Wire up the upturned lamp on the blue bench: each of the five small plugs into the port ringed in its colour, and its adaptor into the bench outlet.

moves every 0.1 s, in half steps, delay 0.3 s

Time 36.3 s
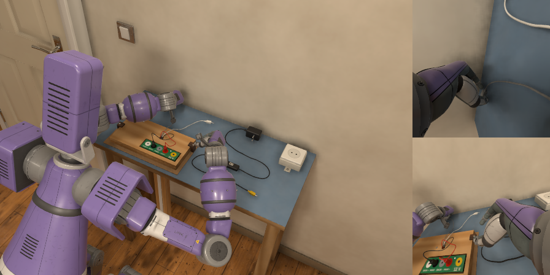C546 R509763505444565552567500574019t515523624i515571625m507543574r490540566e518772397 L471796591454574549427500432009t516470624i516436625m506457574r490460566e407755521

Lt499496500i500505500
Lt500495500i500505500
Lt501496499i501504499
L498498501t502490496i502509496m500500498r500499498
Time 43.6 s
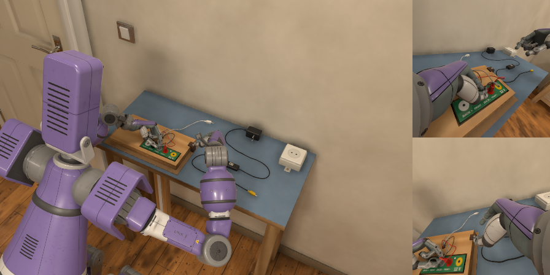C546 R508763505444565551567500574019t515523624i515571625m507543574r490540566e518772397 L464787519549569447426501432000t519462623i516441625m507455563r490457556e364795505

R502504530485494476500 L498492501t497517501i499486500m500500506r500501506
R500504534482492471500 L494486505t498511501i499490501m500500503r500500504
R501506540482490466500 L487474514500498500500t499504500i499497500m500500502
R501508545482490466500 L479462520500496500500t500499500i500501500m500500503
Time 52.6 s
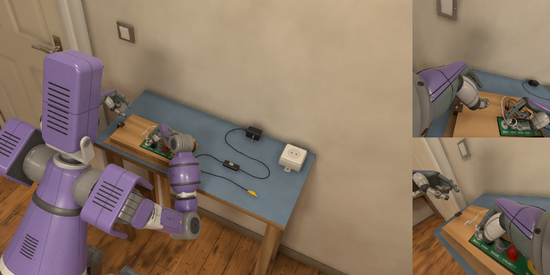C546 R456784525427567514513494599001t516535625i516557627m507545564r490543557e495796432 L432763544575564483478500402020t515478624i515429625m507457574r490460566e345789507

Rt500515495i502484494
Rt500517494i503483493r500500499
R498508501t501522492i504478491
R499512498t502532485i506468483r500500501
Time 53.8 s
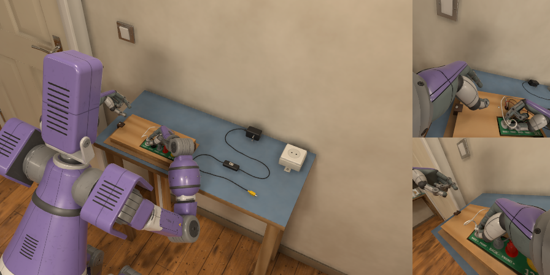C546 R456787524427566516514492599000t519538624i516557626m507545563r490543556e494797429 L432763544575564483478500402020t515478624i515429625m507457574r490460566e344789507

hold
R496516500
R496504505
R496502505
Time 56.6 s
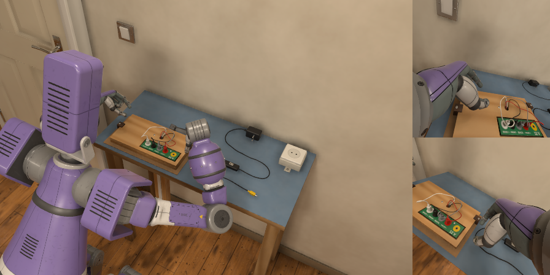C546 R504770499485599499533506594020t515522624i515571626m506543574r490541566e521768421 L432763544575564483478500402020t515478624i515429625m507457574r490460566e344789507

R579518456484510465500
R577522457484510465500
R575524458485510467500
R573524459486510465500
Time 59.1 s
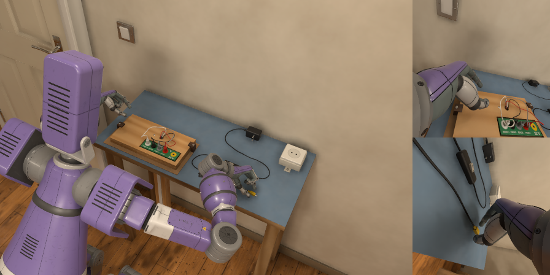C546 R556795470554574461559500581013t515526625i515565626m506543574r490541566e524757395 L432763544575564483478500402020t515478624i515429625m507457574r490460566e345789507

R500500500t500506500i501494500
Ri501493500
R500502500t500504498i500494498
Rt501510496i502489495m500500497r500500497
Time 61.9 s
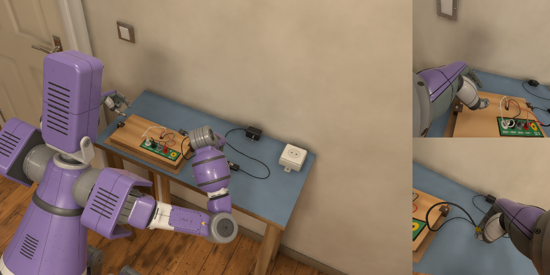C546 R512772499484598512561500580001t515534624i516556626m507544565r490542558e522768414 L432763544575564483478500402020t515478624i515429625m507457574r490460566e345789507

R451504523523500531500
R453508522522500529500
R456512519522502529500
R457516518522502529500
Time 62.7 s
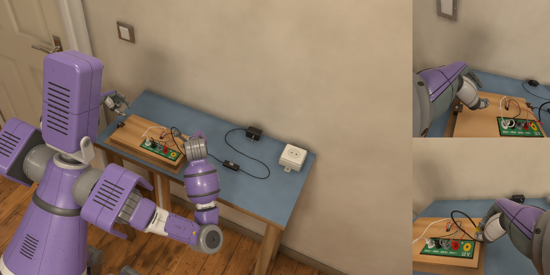C546 R491773510448575541561500579001t515534624i516556626m507544565r490542558e509787412 L432763544575564483478500402020t515478624i515429625m507457574r490460566e345789507

R479524500
R486518496
R494512497
R497506499
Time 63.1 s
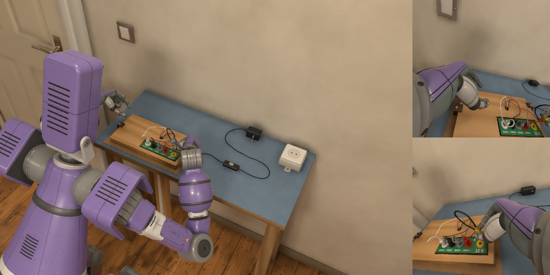C546 R484778511441567546561500579001t515534624i516556626m507544565r490542558e503792408 L432763544575564483478500402020t515478624i515429625m507457574r490460566e345789507

hold
Rt500508498i501491497m500501499
hold
hold
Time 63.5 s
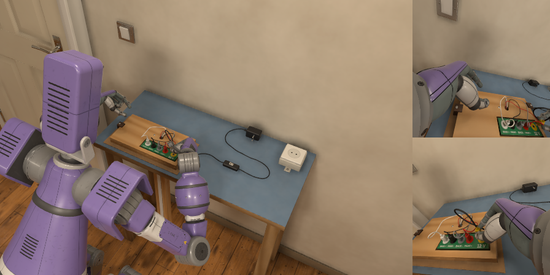C546 R483781510441567546561500579001t515534624i516556626m507544565r490542558e502793407 L432763544575564483478500402020t515478624i515429625m507457574r490460566e345789507

R501508497499500503500
R501516497
R501518497
R502514499
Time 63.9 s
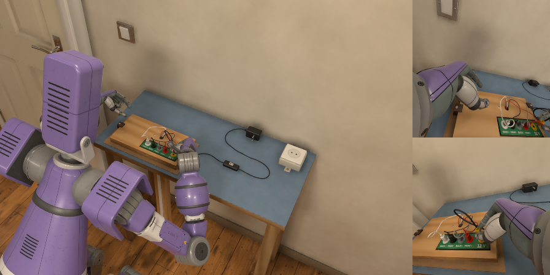C546 R483781510441567545561501579002t515534625i516556626m507545564r490542558e502793407 L432763544575564483478500402020t515478624i515429625m507457574r490460566e345789507

R500510500
R500510500
R500510500
R500510500t501510497i502490497r500501499
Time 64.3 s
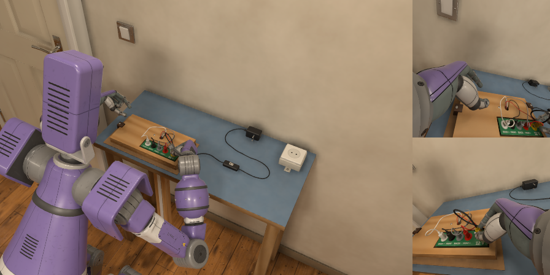C546 R483784510440566545561501579002t515533625i516556626m507545564r490542558e501794405 L432763544575564483478500402020t515478624i515429625m507457574r490460566e345789507

Rt501512497i502488496m500500499
Rt501514496i502487495r500501498
Rt500515495i502485494
Rt501517495i503484494
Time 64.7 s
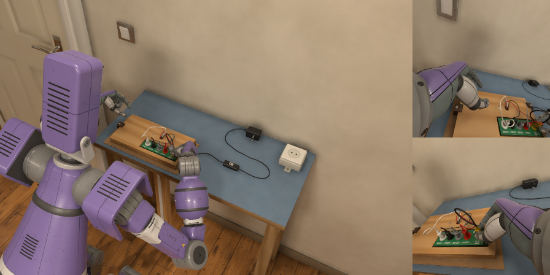C546 R483785510441566546561501579001t516534625i517556626m507545564r490543557e500794404 L432763544575564483478500402020t515478624i515429625m507457574r490460566e345789507

R498506501t502521492i504480491
R498510501t503532486i506470484r500500501
R496514502t504536482i507465479
R496518500
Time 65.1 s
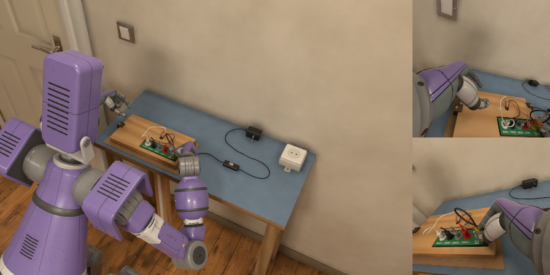C546 R483785510441566546561501579001t516534625i517555626m507545563r490543556e500794404 L432763544575564483478500402020t515478624i515429625m507457574r490460566e345789507

R495524498r500500499
R494524497t503536482
R495526496
R494530497
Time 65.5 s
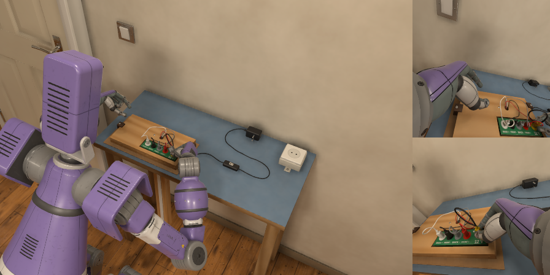C546 R483787510441566546562500579000t517535624i516555626m507545563r490543556e499795403 L432763544575564483478500402020t515478624i515429625m507457574r490460566e345789507

R494530497
R495530498
R495526498
R496514502
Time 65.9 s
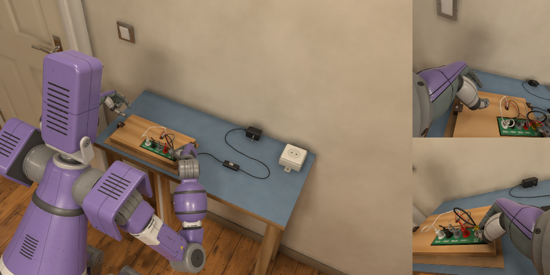C546 R483787509441565547562499579000t519536624i517556626m507545563r490543555e498795402 L432763544575564483478500402020t515478624i515429625m507457574r490460566e345789507

R498504505
R498502505
hold
hold
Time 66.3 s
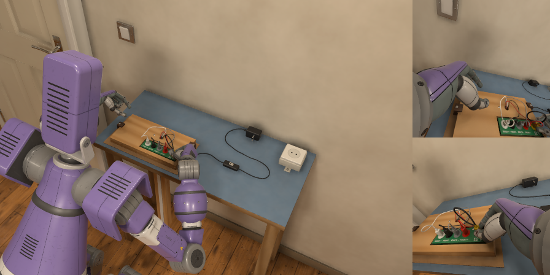C546 R483787509441566546561500579000t518536624i516556626m507545563r490543555e499795403 L432763544575564483478500402020t515478624i515429625m507457574r490460566e345789507

R499502503t502534483i508464480 L501494502
R499500503t500519493i504480491m500500502r500499502 L501488502
Rt498486502i500514502m500497504r500499505 L501476502
R499500503t497463501i498538500m500499506r500498509 L501464502
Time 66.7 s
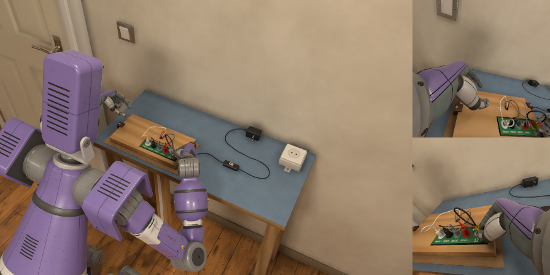C546 R483787510440566546561501579000t518536624i516556626m507545563r490543555e499795403 L432762544575564483478500402020t515478624i515429625m507457574r490460566e345789508

R503496501t497459499i498543498m500500505r500498508 L501460502
R506488499i500531497m500500504r500499505 L502462499
R513476500500502500500t500489498i501510498m500500505 L502470499
R519464501498506501500t500498500i501501500r500500501 L500480500
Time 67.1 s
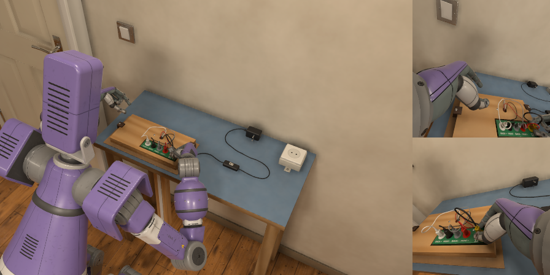C546 R483787510440566545561501579032t515514626i515580628m507543568r490541562e500795404 L432756545575564484478500402020t515478624i515429625m507457574r490460566e347785513

R523460508498512501500 L500490500
R524460516496520500500t500501500
R524464524494528501500t500501500
R521472527494534501500
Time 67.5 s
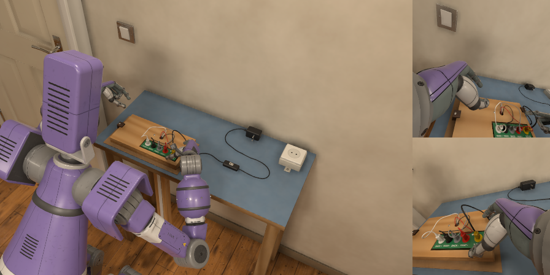C546 R487780511442566548565502576060t515495624i515598625m507543574r490540566e503792407 L432750544575564483478500402020t515478624i515429625m507457574r490460566e349782516

R519478533494538501500
R518482538493538499500
R519484544493538499500
R516486548494538501500
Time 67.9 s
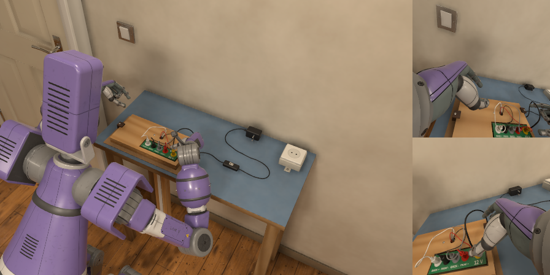C546 R492773517455569557581506558059t515496624i515598625m507543574r490540566e504791420 L432751544575564483478500402020t515478624i515429625m507457574r490460566e349782516

R515490551494540501500
R516494552493538499500
R515496555491538500500e484472576
R515496553491538500500
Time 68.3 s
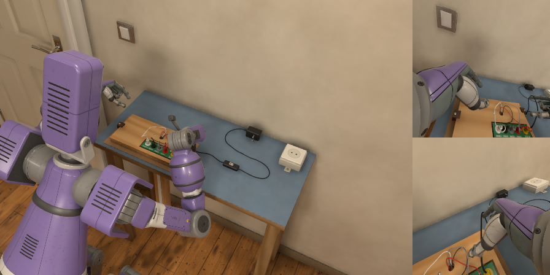C546 R496771526469571563593509535059t515496624i515597625m507543574r490540566e501788437 L432751544575564483478500402020t515478624i515429625m507457574r490460566e349782516

R514498552493538499500
R512500553494538501500
R509500552494538501500
R508500550493538499500
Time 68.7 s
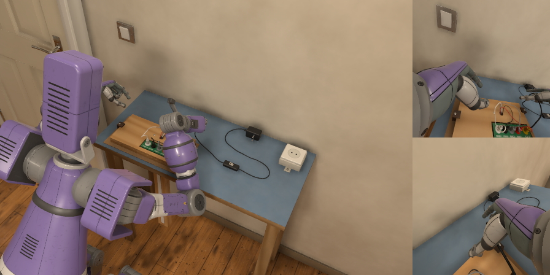C546 R501770539491576565599510502059t515496624i515598625m507543574r490540566e496782454 L432751544575564483478500402020t515478624i515429625m507457574r490460566e349782516

R508502545493536499500m499501500
R509504543494536501500
R508504541494534501500
R505502536496528500500
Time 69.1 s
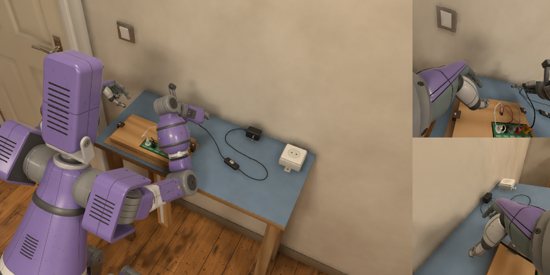C546 R503770549506579561597510477059t515496624i515598625m507543574r490540566e488774468 L432751544575564483478500402020t515478624i515429625m507457574r490460566e349782516

R503502528497520499500e480460531
R504504520497514499500e491466521
R504502512e497480511
hold
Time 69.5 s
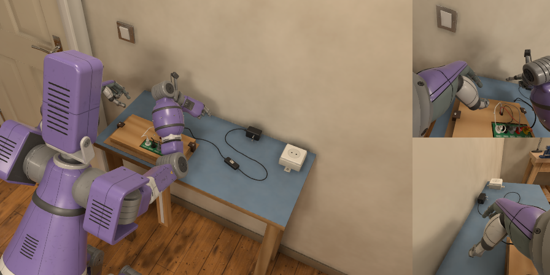C546 R505771557520581555588509454060t515496624i515598625m506544574r490540566e481764477 L432751544575564483478500402020t515478624i515429625m507457574r490460566e349782516

hold
hold
hold
B501497500
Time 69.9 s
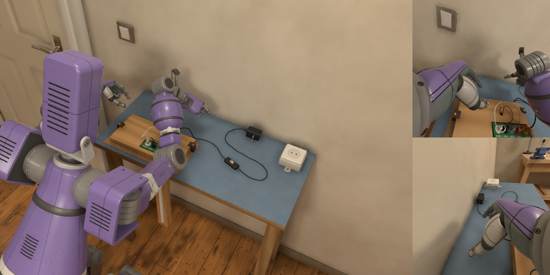C546 R506771559522582553586509450060t515496624i515598625m506544574r490540566e480762479 L432751544575564483478500402020t515478624i515429625m507457574r490460566e349782516

B502493500
B503488500
B504484501
B505479501
B507476501
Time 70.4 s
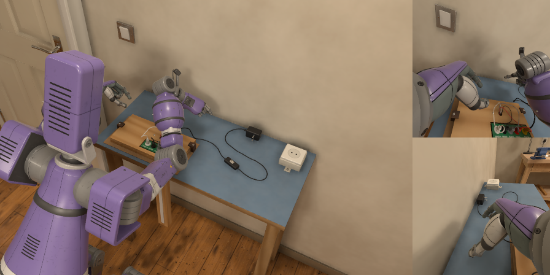C546 R509771558522582553586509451060t515496624i515598625m506544574r490540566e483762478 L436751544575564483478500402020t515478624i515429625m507457574r490460566e352782515

B508472501
B508469501
B509467501
B509465501
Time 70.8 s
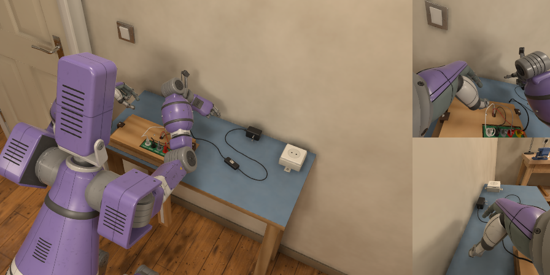C546 R519771556522582553587509451060t515496624i515598625m506544574r490540566e493762476 L445751541575564484479500402020t515478624i515429625m507457574r490460566e362782513

B509464502
B510463502
B510464501
B510464501
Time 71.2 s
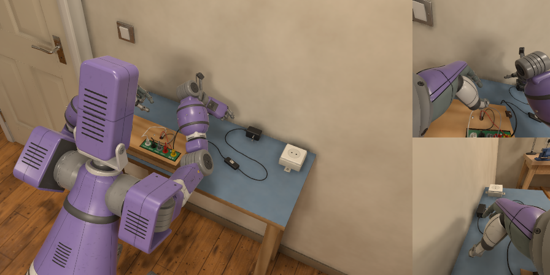C546 R533771553522582553587509451060t515496624i515598625m506544574r490540566e509762472 L460751538575564484479500402020t515478624i515429625m507457574r490460566e377782509

B509465501
B508468501
B508471501
B507474501
